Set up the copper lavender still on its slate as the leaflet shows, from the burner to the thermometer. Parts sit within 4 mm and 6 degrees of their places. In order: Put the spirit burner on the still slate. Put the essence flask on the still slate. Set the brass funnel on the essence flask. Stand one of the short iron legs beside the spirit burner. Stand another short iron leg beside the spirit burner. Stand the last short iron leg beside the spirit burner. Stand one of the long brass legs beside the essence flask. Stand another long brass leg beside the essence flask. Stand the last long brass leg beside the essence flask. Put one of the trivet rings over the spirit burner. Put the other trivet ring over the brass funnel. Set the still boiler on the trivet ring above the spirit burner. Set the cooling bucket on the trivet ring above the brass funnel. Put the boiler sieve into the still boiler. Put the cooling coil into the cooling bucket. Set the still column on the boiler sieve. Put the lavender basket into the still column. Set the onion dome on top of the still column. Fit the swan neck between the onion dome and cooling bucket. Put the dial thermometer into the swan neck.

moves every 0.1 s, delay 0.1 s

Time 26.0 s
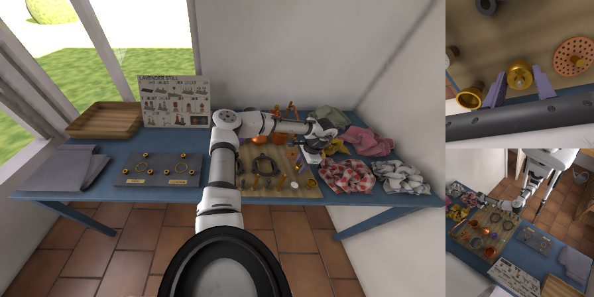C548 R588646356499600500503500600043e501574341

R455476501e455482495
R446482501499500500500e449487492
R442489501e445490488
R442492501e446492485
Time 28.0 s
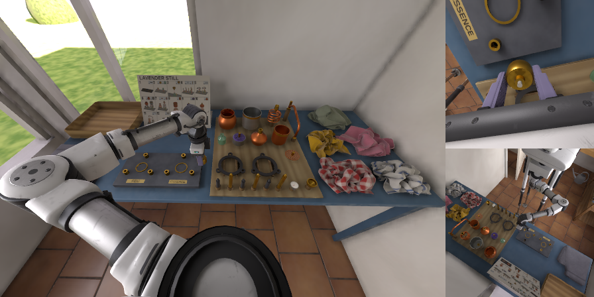C548 R473634357500600499503501600043e419564289

R442499501e489502471
R442500501e491503474
R441501500e493503478
R441501500e494504480
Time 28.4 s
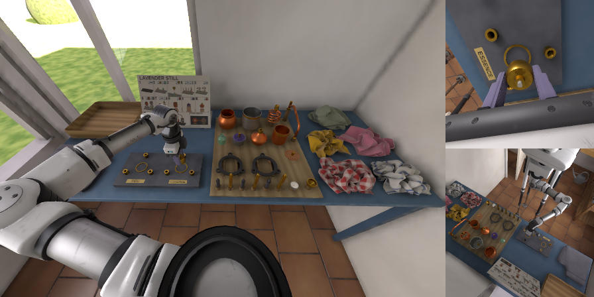C548 R449634358500600499503501600043e414566277

R441501501e496503485
R442502501e497503488
R442504501e497507490
R442506501e498508495
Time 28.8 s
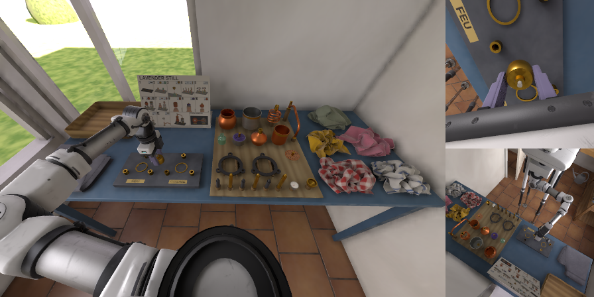C548 R425635358500600499503501600043e412567270

R447509501e499508498
R456512501e500507501
R471514501e500508502
R485514500
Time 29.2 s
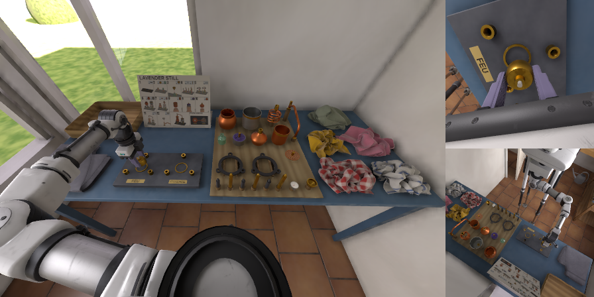C548 R404639358500600499503501600043e412570269

R495509500
hold
hold
hold
R502503500
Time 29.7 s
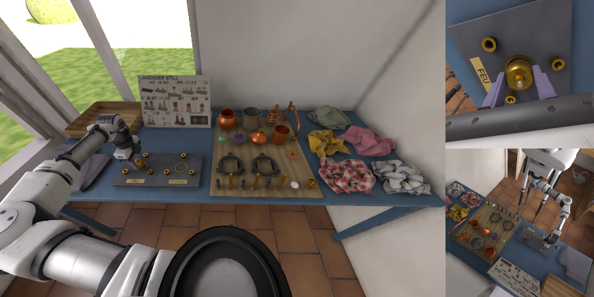C548 R402642358500600499503501600043e412573269

R503508499
R502510499
R501508500
R501507500
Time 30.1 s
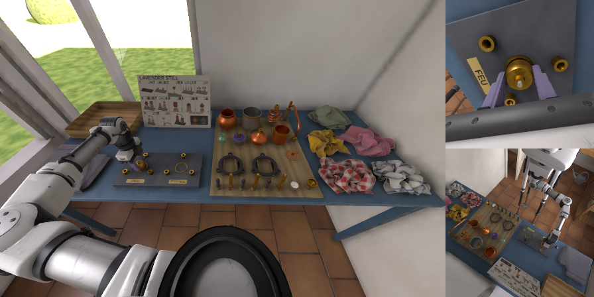C548 R403645358500600499503501600043e412574269

R500506500
R500504500
hold
hold
R500502500499500500515
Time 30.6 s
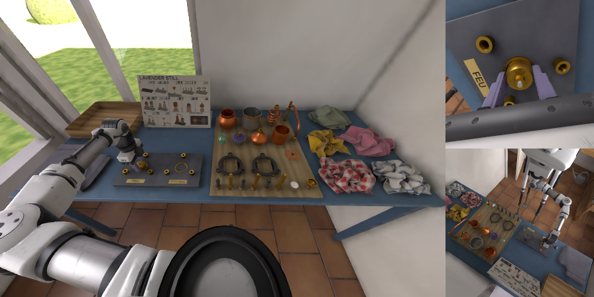C548 R403647358500600499503501600043e411576269

hold
hold
hold
hold
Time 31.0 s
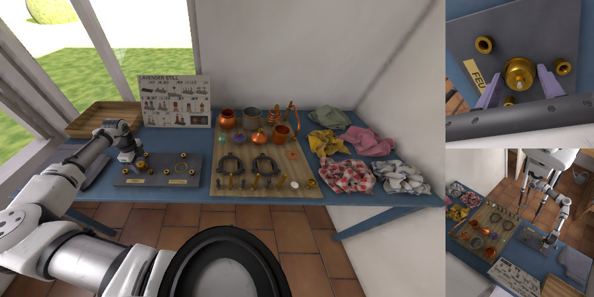C548 R403648358500600499503501600058e412576270

hold
R500495500
R500487500
R505477502
R515471507e502483504
R527470513500500500510e504480511
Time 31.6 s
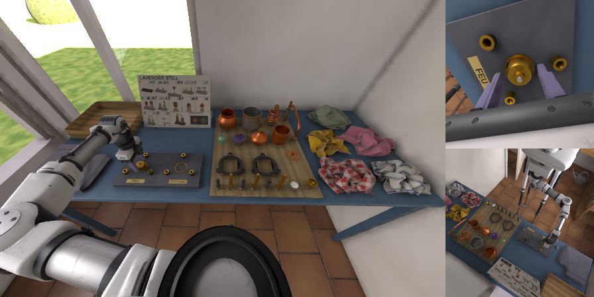C548 R404643358500600499503501600058e412574270

R538473518
R545480521
R548485523e508491523
R549490524e510492527
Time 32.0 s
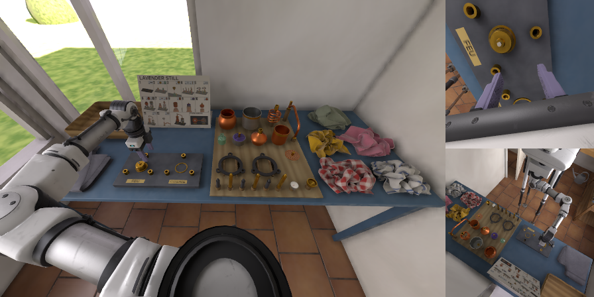C548 R418632365499600499502501600062e414568276

R550492524e511495528
R550495524e513497530
R550496524e515496531
R550497524
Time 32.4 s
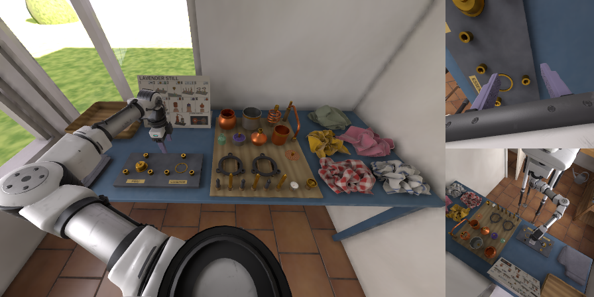C548 R438629375499600499502501600068e418565287

R550498524
R550500524e520501532
R550500524e523499533
R551500524501500500500e525501533
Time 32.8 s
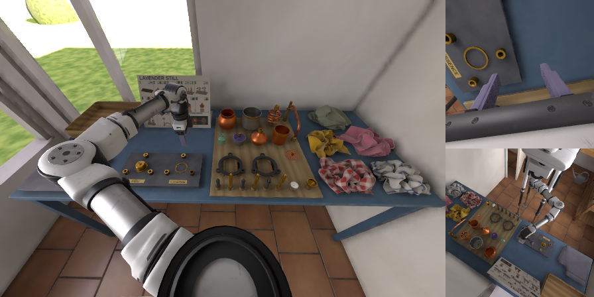C548 R458628384499600498502502600068e426565301

R551500524e527502532
R550501524e530502532
R550502524e533502532
R547504523e533504529
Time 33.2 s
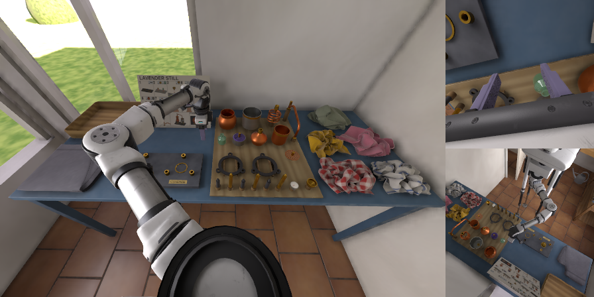C548 R479628394499600499502501600068e438565315

R542506520e531505525
R531509515e524505518
R519511509
R508510504
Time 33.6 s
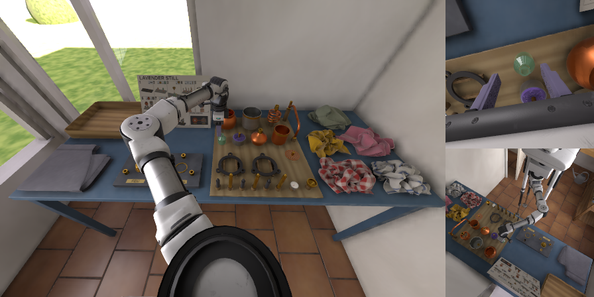C548 R496630402499600499503501600068e450567326

hold
hold
hold
R500509500
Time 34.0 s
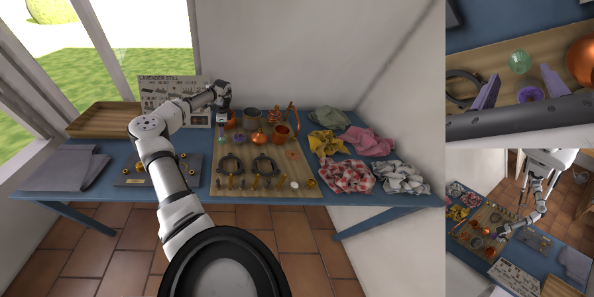C548 R498633403499600499502501600068e452568327

R500519501
R500530500
R500533500
R500529500e500513500
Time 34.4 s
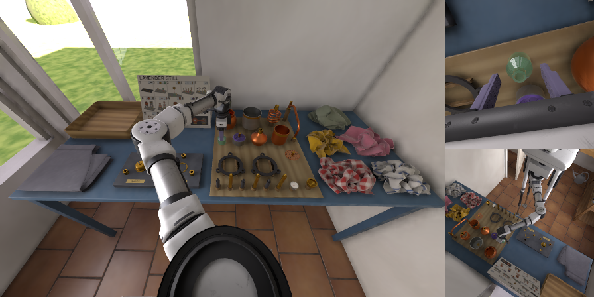C548 R498642403499600499503501600068e452572327

R500521500e501507501
R500510500
R500503500
hold
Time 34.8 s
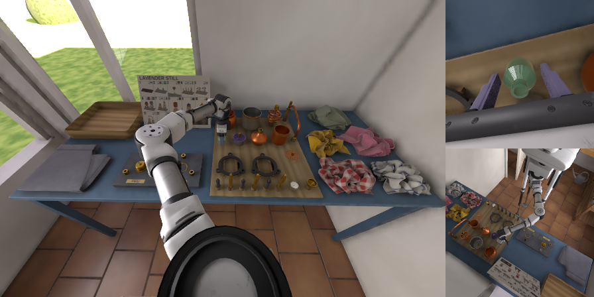C548 R498649403499600499503501600068e452577328

R500500500500500500460
R500500500500500500460
R500500500500500500460
hold
R500500500500500500460
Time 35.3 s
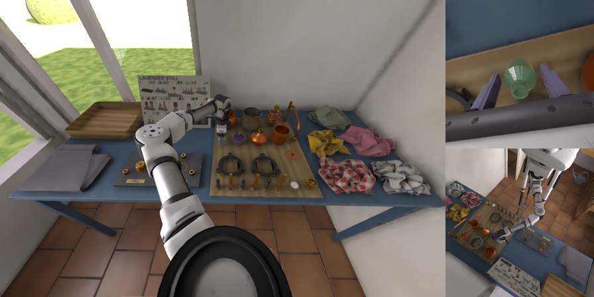C548 R498649404499600499503501600059e452577328

R500500500500500500460
R500500500500500500490
R500500500500500500490
R500500500500500500490
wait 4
R499491499
R497482497
R487475488
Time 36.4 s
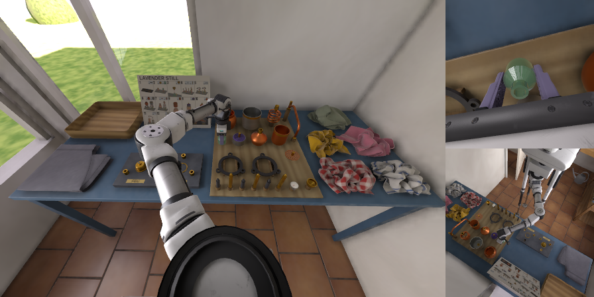C548 R498648403499600499503501600047e452576328

R477474478
R467479469e464483470
R461486463e461486464
R458493460e461490460
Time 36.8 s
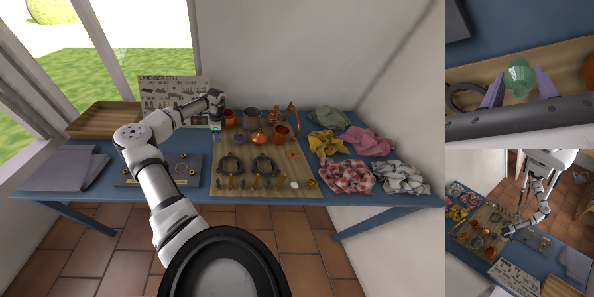C548 R490638396499600500503500600047e442570320

R458496460e464495459
R458498460e467495457
R458500459e469497454
R458502459e472497452
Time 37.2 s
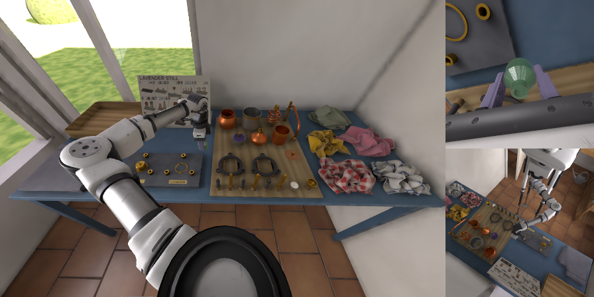C548 R473636379499600500503500600047e427567303

R459503460e476497452
R462505464
R467507469
R478511479
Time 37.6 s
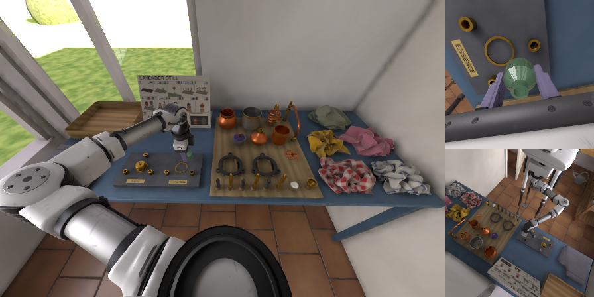C548 R456637363499600500502500600047e416566283

R488512488
R495508496
R498503499
R500500500
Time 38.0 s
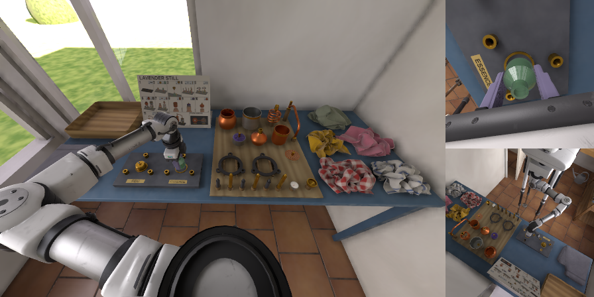C548 R450641357499600499503501600047e414568276

hold
R501501500
R501505500
R501511499
R500512499e500503501
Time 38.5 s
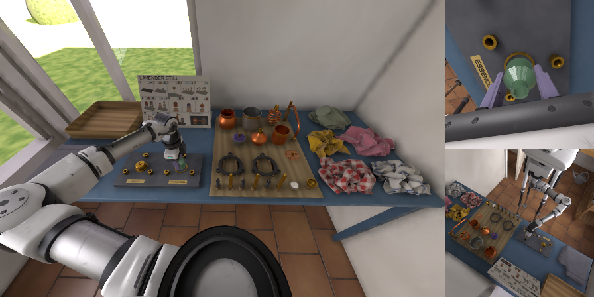C548 R450642357499600499503501600047e414569276

R500510500
R500505500
hold
hold
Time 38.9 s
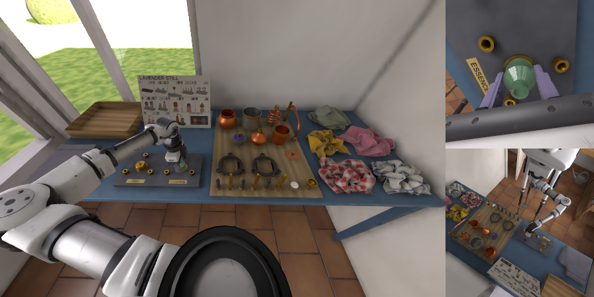C548 R450646357499600499503501600047e414570277

R500502500500500500515
hold
hold
hold
hold
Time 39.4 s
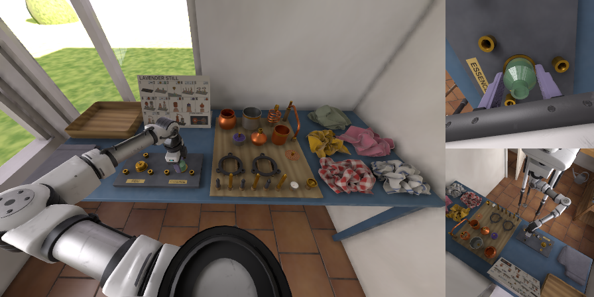C548 R450646357499600499503501600058e414570277

hold
R500495500
R500486500
R508479502
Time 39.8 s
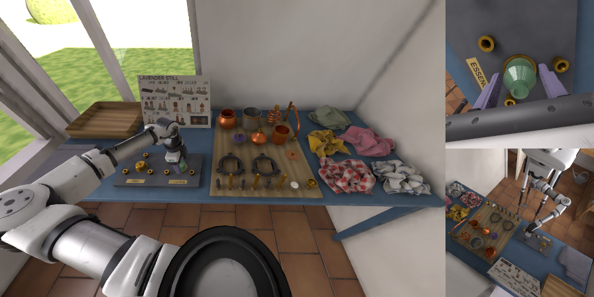C548 R450645357499600499502501600062e414570276

R521476507
R537480512499500500497e510487525
R549487515e514490534
R555492514e517494538
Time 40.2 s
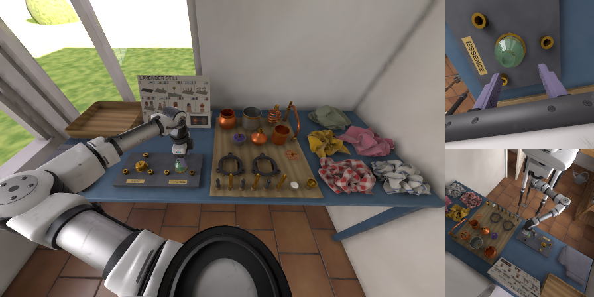C548 R461636360499600499502501600062e416566281

R557495512e519499539
R558496511e521497538
R559497509e523498537
R559497506e525498536
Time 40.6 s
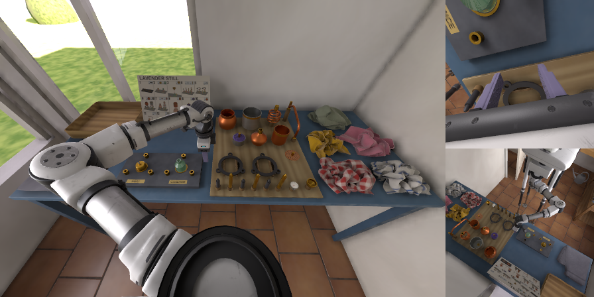C548 R484635365499600499502501600059e424564297

R559496503e527499535
R559497501e528499533
R559497499e531498532
R559497496e532497530
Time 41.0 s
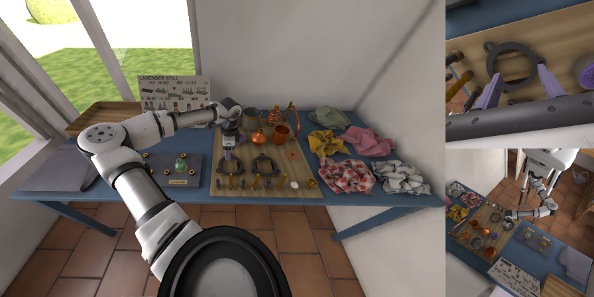C548 R508633366499600499502501600059e435564312

R558497493e535497529
R558497490e536498527
R558497488e538498525
R557496485e539498523
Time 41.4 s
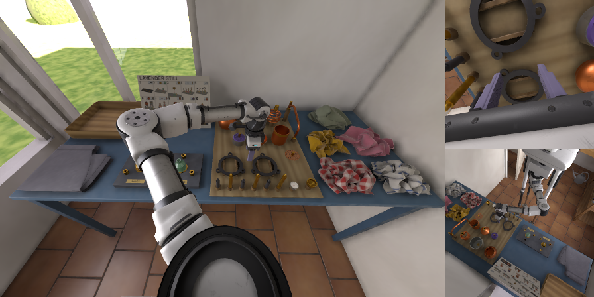C548 R532632363498600499502501600059e450562324

R556496483e541498521
R556497480501500499500e542499519
R555498478e544500517
R554498475e543498514
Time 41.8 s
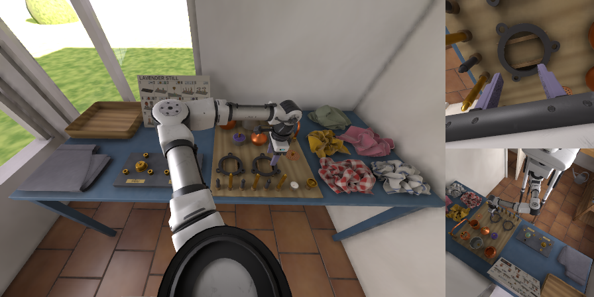C548 R555631356499600500502500600059e467562333

R553499473e545499512
R552500471e546500510
R550502469e547503508
R546505469e545503505
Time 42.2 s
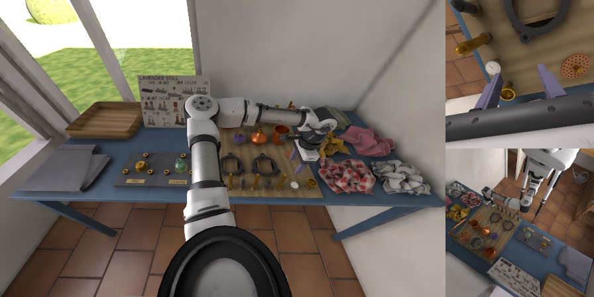C548 R577630345499600500502500600059e486561339

R541509471e540505503
R531512478e532505501
R518515487
R507513495
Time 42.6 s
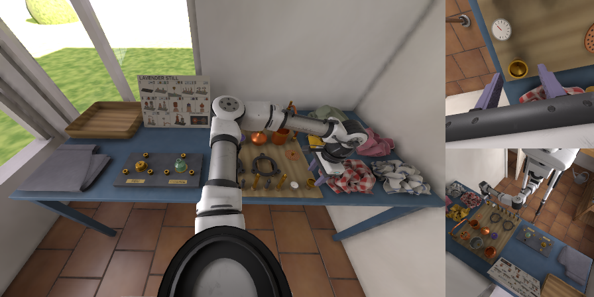C548 R592634334499600500502500600059e502562340

R501507499
hold
hold
hold
R501509500
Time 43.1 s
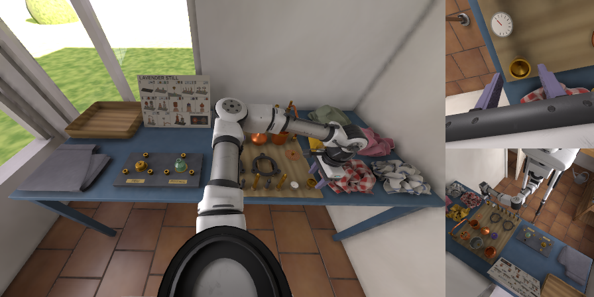C548 R593637333499600500502500600059e504564340

R501518500
R501521500
R500518500
R500511500
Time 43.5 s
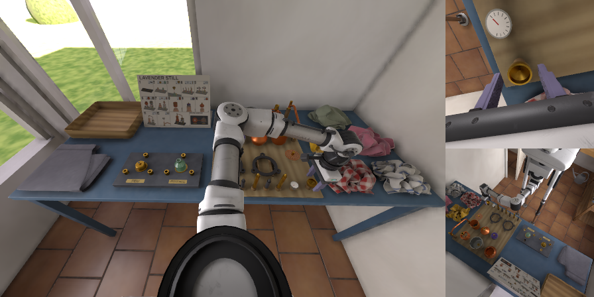C548 R593643333499600500502500600059e505568341

hold
hold
R500500500500500500460
R500500500500500500460
R500500501500500500460
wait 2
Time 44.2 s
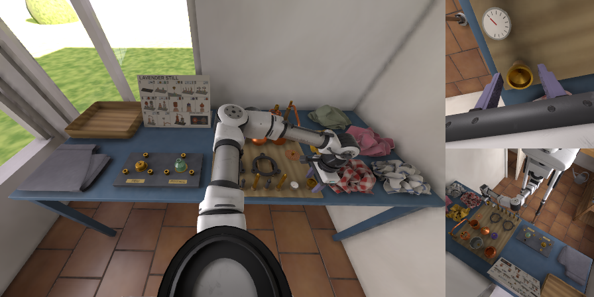C548 R593645333499600500502500600059e505569341

hold
R500500499500500500460
R500500499500500500460
hold
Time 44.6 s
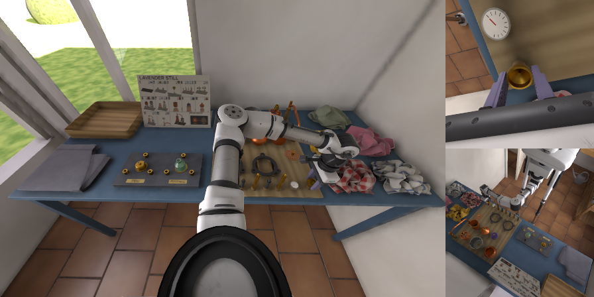C548 R593645333499600500502500600039e505569341

hold
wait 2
R499490501e500491499
R498480501
R492467504
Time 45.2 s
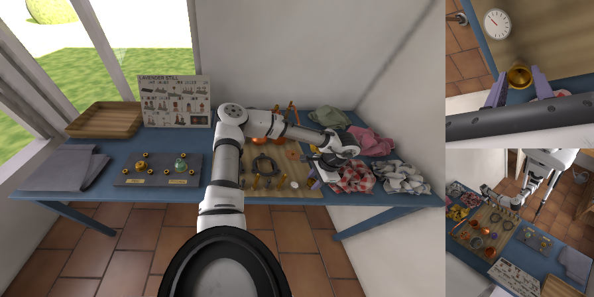C548 R593643333499600500502500600039e505568341

R485461507
R472460512e470478496
R461464516e460479494
R452472519e453485492
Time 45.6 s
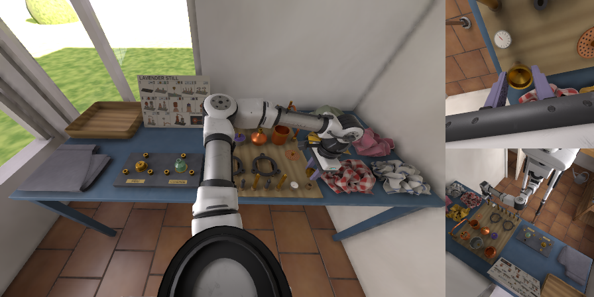C548 R585628337499600501502499600039e497561340

R448480520e450489489
R446487519e450494487
R445491519e451498485
R444495518e451500482
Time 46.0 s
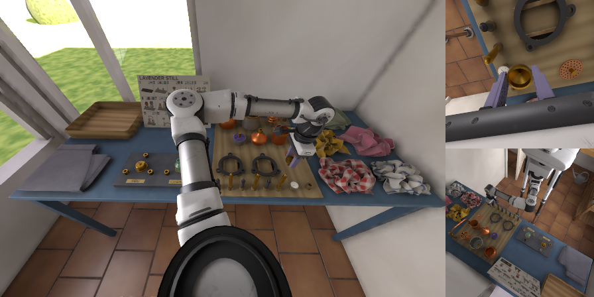C548 R563620345500600500502500600039e477556335

R443497517e452500479
R443499515e454502477
R443500514e454503474
R442501512e458504472
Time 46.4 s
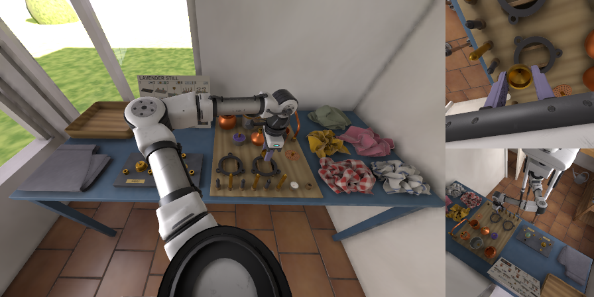C548 R540619352500600500502500600039e456556327

R442500511e460504470
R442500510e463505469
R442501509e464506467
R441502507e468505466
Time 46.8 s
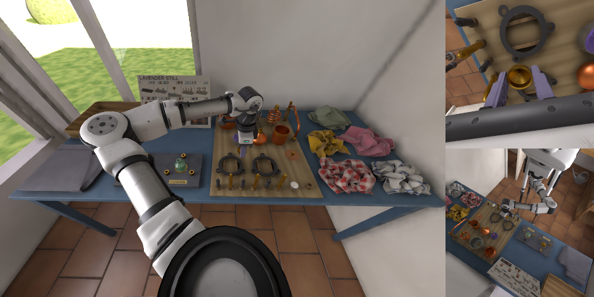C548 R516619356500600500502500600039e439558315

R441501506e471503465
R441501504e473504464
R441501503e476506465
R441502502e479506466
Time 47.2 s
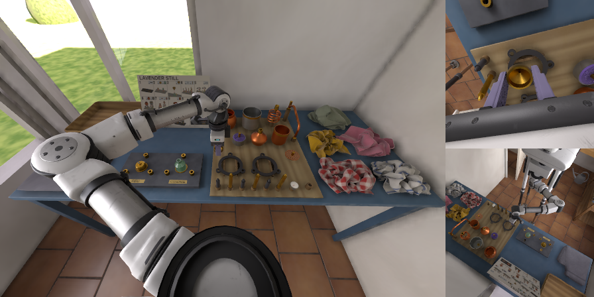C548 R492619358500600500502500600039e426560300

R441503501e482505467
R441504499e484505467
R441504498e486508469
R446506497e489507473
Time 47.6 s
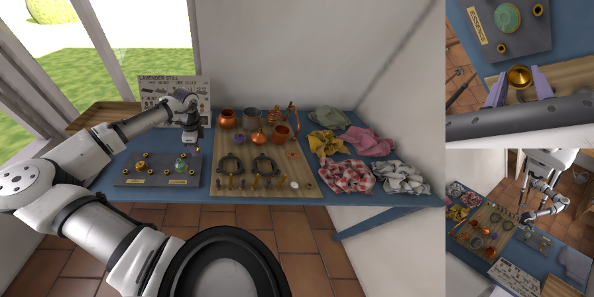C548 R468621358500600499502501600039e418563286

R454508497e491506476
R468510497
R481510499500500501500
R493508499
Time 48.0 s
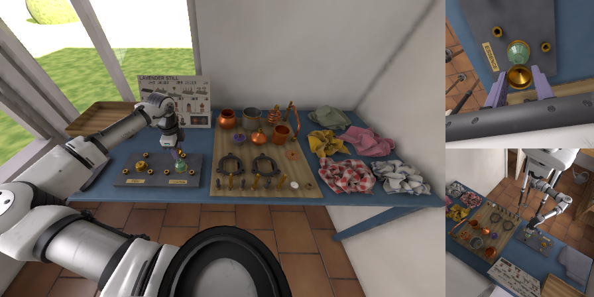C548 R451624357500600499502501600039e414566276

R498503500
R500500500
hold
R501501500
R501505500
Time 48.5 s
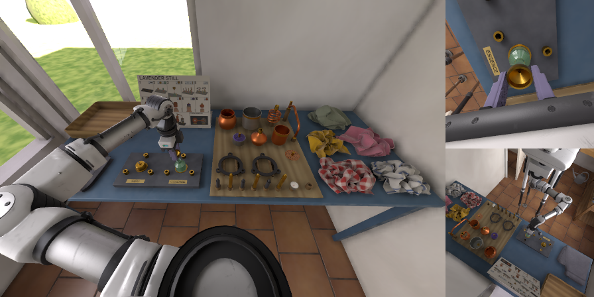C548 R450625357499600499502501600039e414567275

R501510500
R500511500
R500509500
R500508500
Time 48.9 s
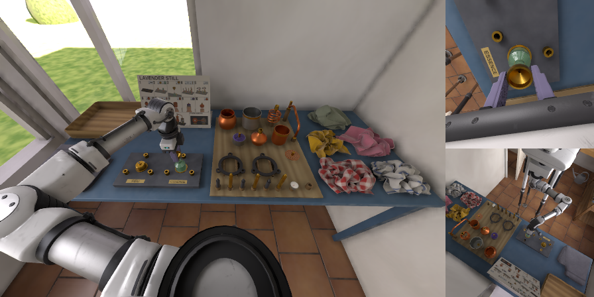C548 R450629357499600499502501600039e413569275

R500508500
R500509500
R500508500
R500505500
